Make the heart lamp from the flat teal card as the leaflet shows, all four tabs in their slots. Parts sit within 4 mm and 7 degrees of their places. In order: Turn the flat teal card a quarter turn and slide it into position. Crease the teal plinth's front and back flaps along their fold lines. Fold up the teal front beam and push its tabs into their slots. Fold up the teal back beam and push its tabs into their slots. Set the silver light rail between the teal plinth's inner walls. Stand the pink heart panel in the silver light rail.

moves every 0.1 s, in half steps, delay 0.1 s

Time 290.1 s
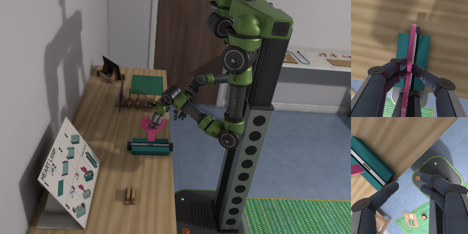C532 R526743637475595482558529576039t500472645i512528647m488528647e631680684 L490736600467594487489509599000t500509644i512494646m488494646e583707550

hold
hold
R500500498
hold
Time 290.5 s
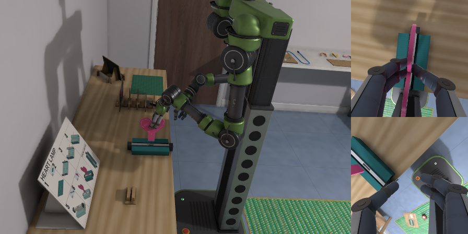C532 R526743638475595482558529576039t500472645i512528647m488528647e632680683 L490736600467594487489509599000t500509644i512494646m488494646e583707550

hold
R500500500
hold
hold
L500500498
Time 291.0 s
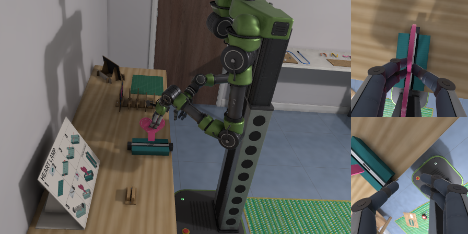C532 R526743637475595482558529576039t500472645i512528647m488528647e631680684 L490736600467594487489509599000t500509644i512494646m488494646e583707550

hold
L498500498
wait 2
L500506500502498502500
L502516498
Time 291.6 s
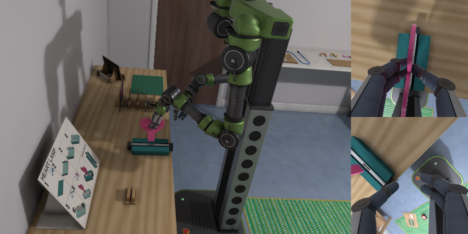C532 R526743637475595482558529576039t500472645i512528647m488528647e632680683 L490736600467594487489509599000t500509644i512494646m488494646e583707550

L502522498502498502500
L502524498
L500524500t500478489i500524486
L500526500
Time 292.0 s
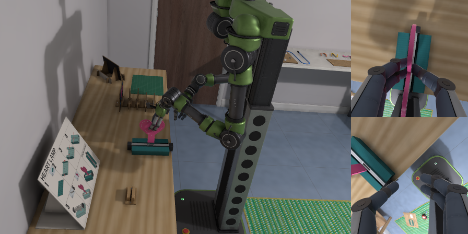C532 R526743637475595482558529576039t500472645i512528647m488528647e632680683 L490739600466593488488508599000t500509644i512494646m488494646e584707549

L500528500
L502528500
L502524500
L502518500
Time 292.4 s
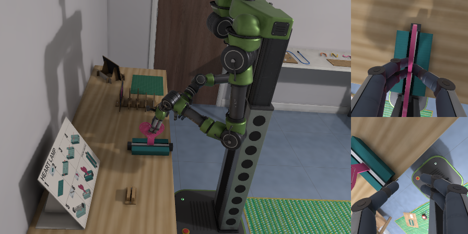C532 R526743637475595482558529576039t500472645i512528647m488528647e632680684 L490744600466593488488508599000t500510644i512494646m488494646e585707549

L500510500
hold
hold
hold
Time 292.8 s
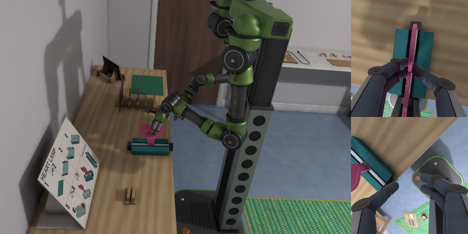C532 R526743637475595482558529576039t500472645i512528647m488528647e632680684 L490746600466593488488508599000t500510644i512494646m488494646e586707548

L500500498t500483492i500518491m500518491
Lt500494497i500506497m500506497
Lt500501500i500499500m500499500
Lt500502500i500498500m500498500
Lt500503500i500497500m500497500
Lt500504500i500496500m500496500
Lt500513500i500487500m500487500
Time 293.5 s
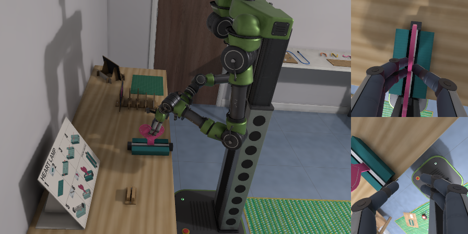C532 R526743637475595482558529576039t500472645i512528647m488528647e632680684 L490746600466593488488508599004t500513645i512491646m488491646e586707548

Lt500520501i500479500m500479500
Lt500523501i500475500m500475500
Lt500515500
hold
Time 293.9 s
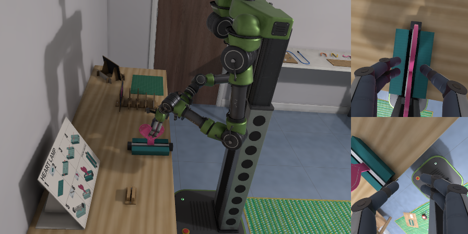C532 R526743637475595482558529576039t500472645i512528647m488528647e632680684 L490746600466593488488508599043t500532646i512472647m488472647e586707548

hold
hold
L500496500
L500490500
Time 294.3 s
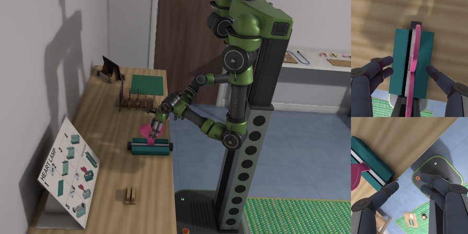C532 R526743637475595482558529576039t500472645i512528647m488528647e632680684 L490746600466593488488508599060t500539645i512462646m488462646e586707548

L500476500
L500460500
L500434500
L500412498
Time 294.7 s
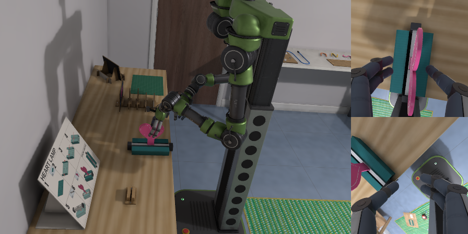C532 R526743637475595482558529576039t500472645i512528647m488528647e632680684 L490743600466593488488508599060t500539645i512462646m488462646e585707549

L501392494
L502384484
L502396456
L504416424
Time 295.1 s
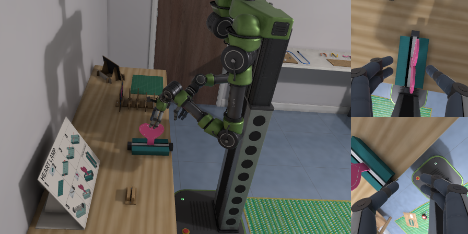C532 R526743637475595482558529576039t500472645i512528647m488528647e632680684 L490727599466593488488508599060t500539645i512462646m488462646e581708551

L506446396
L507466382
L508480380
L507486386
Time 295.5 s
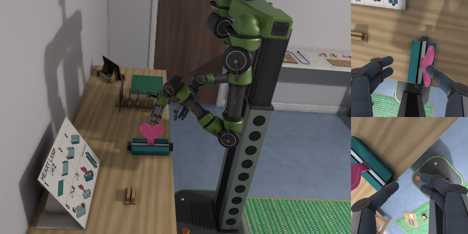C532 R526743638475595482558529576039t500472645i512528647m488528647e632680683 L491716585466593489488508599060t500539645i512462646m488462646e582707553

L507490404
L504492424
L502494452
hold
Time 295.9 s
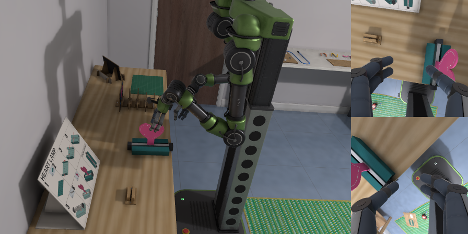C532 R526743637475595482558529576039t500472645i512528647m488528647e632680683 L492714568466593489488508599060t500539645i512462646m488462646e585707555

hold
L500500498
hold
hold
L499502522t500495500i500505500m500505500
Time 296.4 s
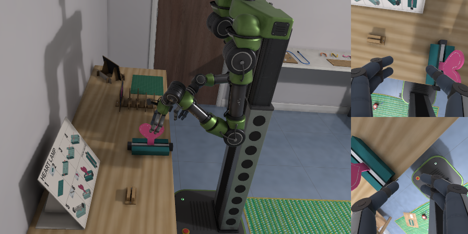C532 R526743637475595482558529576039t500472645i512528647m488528647e632680684 L492714565466593488488508599060t500539645i512462646m488462646e585707556

L498504546
L496506580t500495500i500505500m500505500
L495508602t500495500i500505500m500505500
L495510618t500493499i500505499m500505499
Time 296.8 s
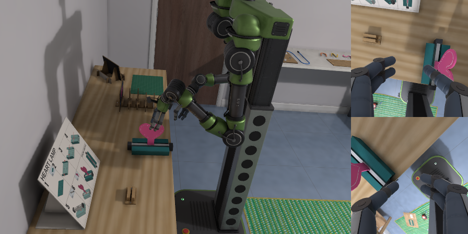C532 R526743637475595482558529576039t500472645i512528647m488528647e632680684 L491714573466593488488509599050t500534645i512467647m488467646e585707554

L496514623t500498500i500502500m500502500
L495530616t500492498i500506499m500506499
L495552602t500501501i500500501m500500501
L497582572t500502501
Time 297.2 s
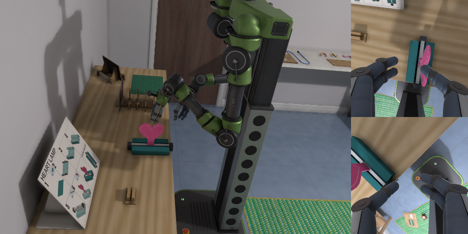C532 R526743638475595482558529576039t500472645i512528647m488528647e632680684 L490718593466593487487509599038t500527644i512472646m488472646e580708553

L501604540
L502610514i500499500m500499500
L504604503
L502584498
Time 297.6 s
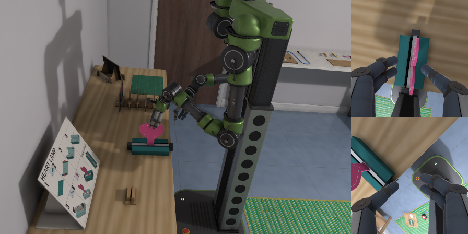C532 R526743638475595482558529576039t500472645i512528647m488528647e632680684 L490734600466593487488509599043t500531646i512470647m488470647e582707550

L500564498
L500542498
L500526500
hold
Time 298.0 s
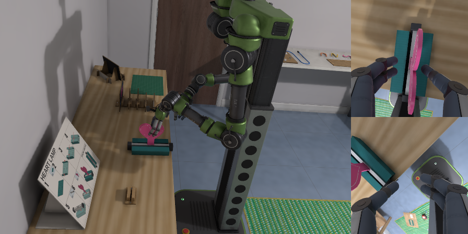C532 R526743637475595482558529576039t500472645i512528647m488528647e632680683 L490744600466593488488508599043t500531646i512470647m488470647e585707549

hold
hold
L500500498
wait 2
Lt500491500i500509500m500508500
Lt500488500i500512500m500512500
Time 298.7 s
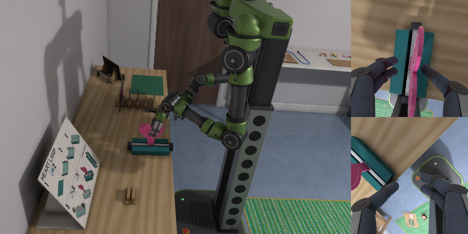C532 R526743637475595482558529576039t500472645i512528647m488528647e632680684 L490745600466593488488508599043t500531646i512470647m488470647e586707548

Lt500488500i500512500m500512500
Lt500489500i500511500m500512500
Lt500492497i500506498m500506498
Lt500497500i500503500m500503500
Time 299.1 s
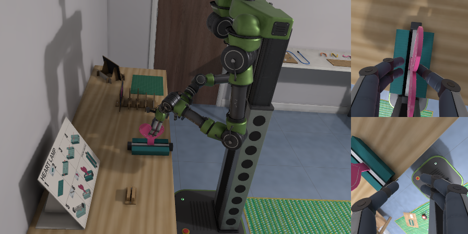C532 R526743637475595482558529576039t500472645i512528647m488528647e632680684 L490745600466593488488508599017t500517646i512483647m488483647e586707548

Lt500495498i500505498m500504498
Lt500486494i500512496m500511496
Lt500499500i500501500m500501500
Lt500495498i500505499m500505499
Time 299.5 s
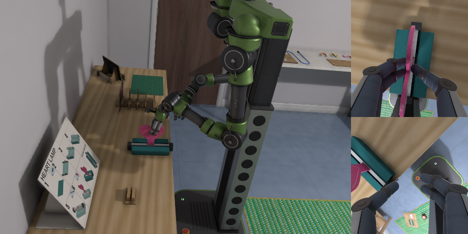C532 R526743637475595482558529576039t500472645i512528647m488528647e632680684 L490745600466593488488508599002t500509643i512490645m488490645e586707548

Lt500490495i500509496m500509497
Li500508497m500508497
Lt500492497m500506498
Lt500493498i500506498
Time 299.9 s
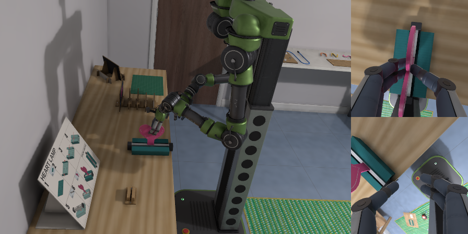C532 R526743637475595482558529576039t500472645i512528647m488528647e632680684 L490745600466593488488508599000t500508643i512491645m488491645e586707548

Lt500494498i500505498m500505498
Lt500495498i500504498m500504498
Lt500497499i500503499m500503499
Lt500498499i500502499m500502499
Lt500499500m500501500
Lt500499500i500501500
Lt500501500i500499500m500499500
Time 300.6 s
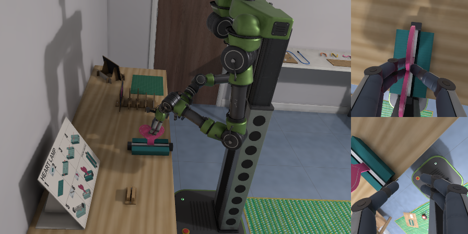C532 R526743637475595482558529576039t500472645i512528647m488528647e632680684 L490745600466593488488508599002t500509644i512490645m488490645e586707548

Lt500502500i500498500m500498500
Lt500503500i500497500m500497500
Lt500504500i500496500m500496500
Lt500513501i500487501m500487501
Lt500522501i500479501m500479501
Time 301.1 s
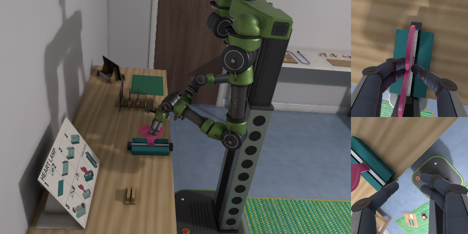C532 R526743637475595482558529576039t500472645i512528647m488528647e632680684 L490745600466593488488508599008t500512644i512487646m488487646e586707548

Lt500523501i500479500m500479500
Li500485500m500486500
Lm500493500
Lm500497500
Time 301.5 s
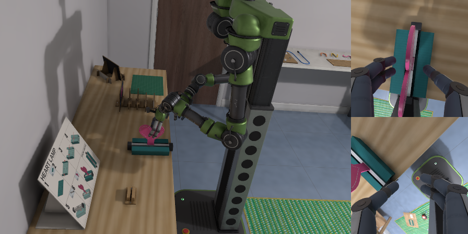C532 R526743637475595482558529576039t500472645i512528647m488528647e632680684 L490745600466593488488508599054t500536645i512465646m488465646e586707548

hold
L500496500t500501500m500499500
L500490500
L500476500
L500460500
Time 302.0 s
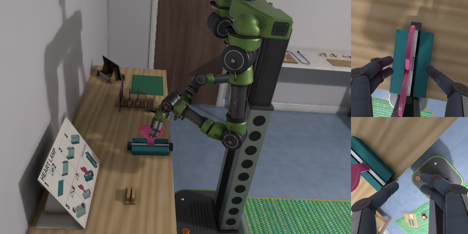C532 R526743637475595482558529576039t500472645i512528647m488528647e632680684 L490745600466593488488508599059t500539645i512462647m488463646e586707548

L500434500
L500412498
L501392494
L502384484
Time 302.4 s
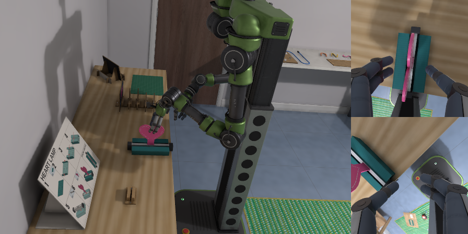C532 R526743637475595482558529576039t500472645i512528647m488528647e632680684 L490736600466593488488508599060t500539645i512462647m488462646e584707550

L504396456
L504416424
L506446396
L507466382
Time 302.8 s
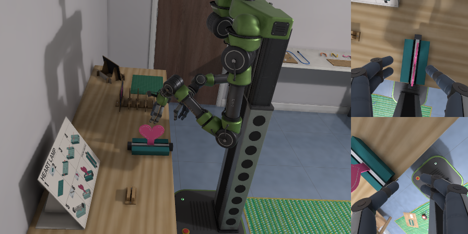C532 R526743638475595482558529576039t500472645i512528647m488528647e632680683 L490718594466593488488508599060t500539645i512462647m488462646e580708552

L508482380
L507486386
L505490404
L504492422
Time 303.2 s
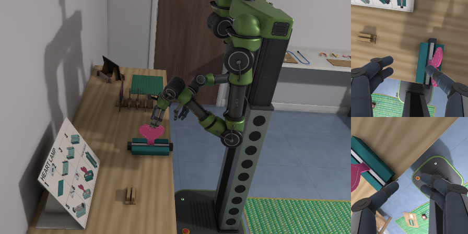C532 R526743637475595482558529576039t500472645i512528647m488528647e632680683 L491714575466593489488508599060t500539645i512462647m488462646e584707554

L502494452
hold
hold
L500500498
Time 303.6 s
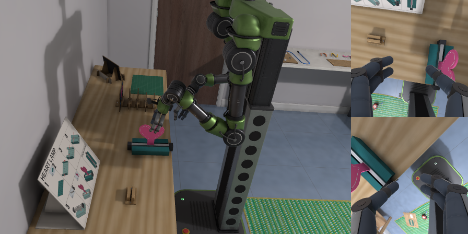C532 R526743637475595482558529576039t500472645i512528647m488528647e632680683 L492713565466593488488508599060t500539645i512462647m488462646e585707556

hold
hold
hold
hold
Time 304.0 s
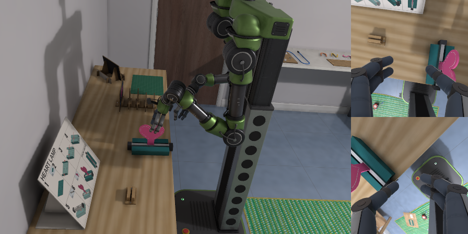C532 R526743637475595482558529576039t500472645i512528647m488528647e632680684 L492713565466593488488508599060t500539645i512462647m488462646e585707556

hold
hold
hold
hold
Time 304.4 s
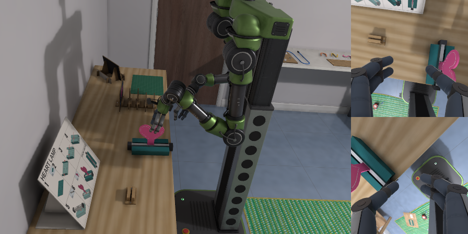C532 R526743637475595482558529576039t500472645i512528647m488528647e632680684 L492713565466593488488508599060t500539645i512462647m488462646e585707556

done
